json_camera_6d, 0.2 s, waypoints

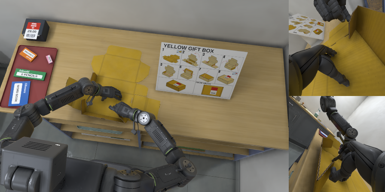R -151 82 1282, -48 8 88, -76 -54 -36, 30, tips 12 9 91, 13 68 91, 5 36 62, -8 34 55, -18 33 50. L -184 18 1372, 3 35 94, -100 7 1, 81, tips 13 11 103, 18 -89 104, 4 -89 105, -11 -90 102, -24 -87 86. Base. Camera 1303, 0 -35 -93
{"right": {"position": [-0.151, 0.082, 1.282], "rotation": [-0.441, 0.839, -0.319, -0.761, -0.538, -0.362], "gripper": 0.030, "thumb": [0.012, 0.009, 0.091], "index": [0.013, 0.068, 0.091], "middle": [0.005, 0.036, 0.062], "ring": [-0.008, 0.034, 0.055], "little": [-0.018, 0.033, 0.050]}, "left": {"position": [-0.184, 0.018, 1.372], "rotation": [0.059, 0.936, -0.348, -0.998, 0.066, 0.010], "gripper": 0.081, "thumb": [0.013, 0.011, 0.103], "index": [0.018, -0.089, 0.104], "middle": [0.004, -0.089, 0.105], "ring": [-0.011, -0.090, 0.102], "little": [-0.024, -0.087, 0.086]}, "base": [0.000, 0.000, 0.000]}

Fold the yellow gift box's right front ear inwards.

{"right": {"position": [-0.166, 0.099, 1.286], "rotation": [-0.414, 0.850, -0.326, -0.770, -0.518, -0.373], "gripper": 0.029, "thumb": [0.013, 0.010, 0.090], "index": [0.013, 0.068, 0.091], "middle": [0.005, 0.037, 0.062], "ring": [-0.008, 0.034, 0.056], "little": [-0.018, 0.033, 0.050]}, "left": {"position": [-0.184, 0.021, 1.379], "rotation": [0.057, 0.933, -0.354, -0.998, 0.058, -0.007], "gripper": 0.081, "thumb": [0.012, 0.010, 0.104], "index": [0.018, -0.089, 0.104], "middle": [0.004, -0.091, 0.106], "ring": [-0.011, -0.090, 0.102], "little": [-0.024, -0.088, 0.086]}, "base": [0.000, 0.000, 0.000]}
